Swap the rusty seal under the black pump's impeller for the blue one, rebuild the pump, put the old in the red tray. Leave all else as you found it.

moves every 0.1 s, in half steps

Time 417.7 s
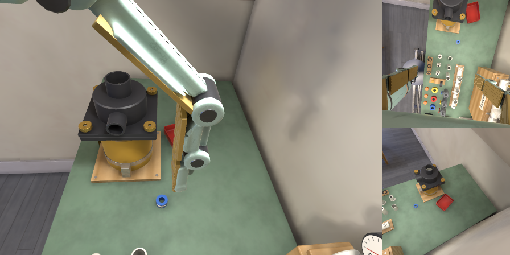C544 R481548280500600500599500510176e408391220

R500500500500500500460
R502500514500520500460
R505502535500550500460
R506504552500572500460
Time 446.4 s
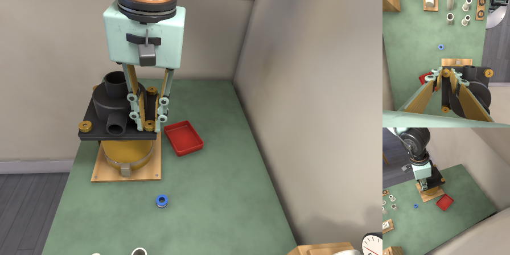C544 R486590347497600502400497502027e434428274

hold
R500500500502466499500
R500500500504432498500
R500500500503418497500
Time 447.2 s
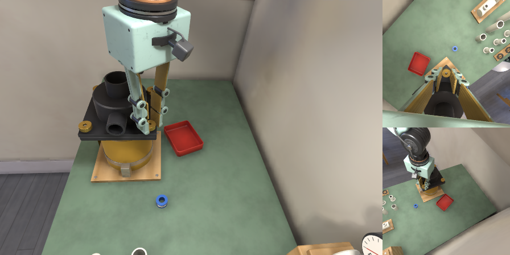C544 R487590347497600502437499422027e434429274

R500500500503418497500
R498500501503416497500
R498500501504416498500
R498500501504416500500
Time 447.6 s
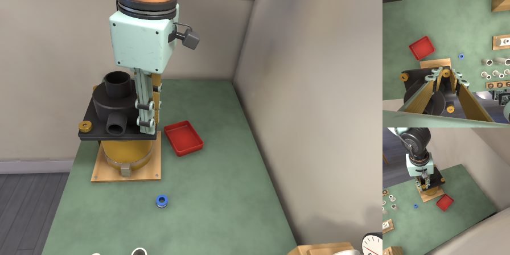C544 R487590347497600501485501401027e434429275

R497500499504416498500
R499500498505416498500
R497500499505416498500
R499498498504418500500
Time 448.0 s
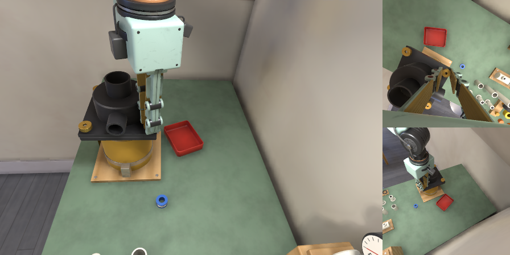C544 R487590347498600502544503410027e434428274

R497498499502418499500
R499498498502416499500
R499498498504416498500
R499500498504416498500
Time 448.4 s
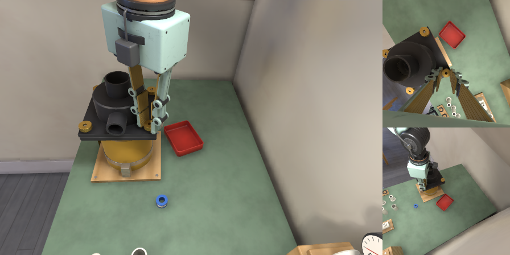C544 R486590347498600502591503458027e434428274

R499500498502416499500
R499500498500418500500
R499500498502416499500
R499498498504416498500
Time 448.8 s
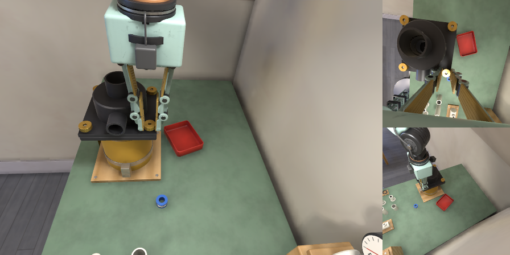C544 R486590347497600502600503509027e434428274

R499498498504416498500
R499498498501418497500
R499498498501418497500
R499496498503416497500
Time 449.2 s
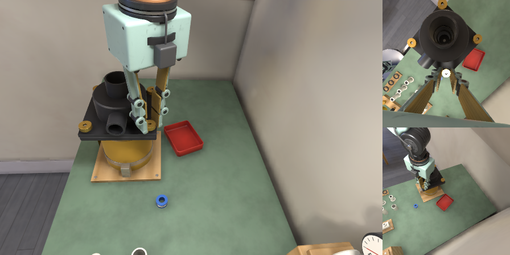C544 R486590347496600502572501569027e434429274

R499496498503416497500
R500494500503416497500
R502494499503418497500
R502494499504418498500
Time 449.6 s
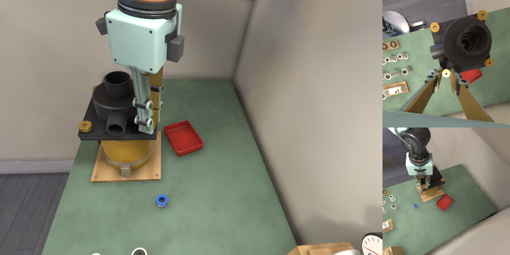C544 R486589347497600502520499598027e434428274

R500494500504416498500
R500498500502434499500
R500500500502466499500
hold
